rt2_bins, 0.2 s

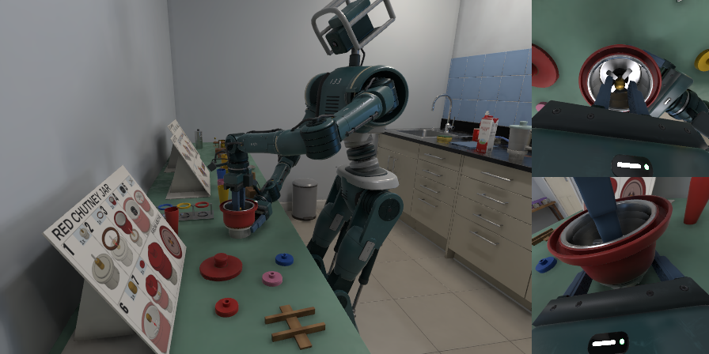R 467 159 31, 64 72 -27, 74 -67 -1, 94. L 470 161 95, 0 0 -100, -52 -85 0, 27. Base. Camera 557 1110 463, -18 -95 -27, -98 18 0

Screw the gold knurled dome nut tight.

0 128 128 128 128 128 128 70 128 128 128 128 128 205 192 128 128 128
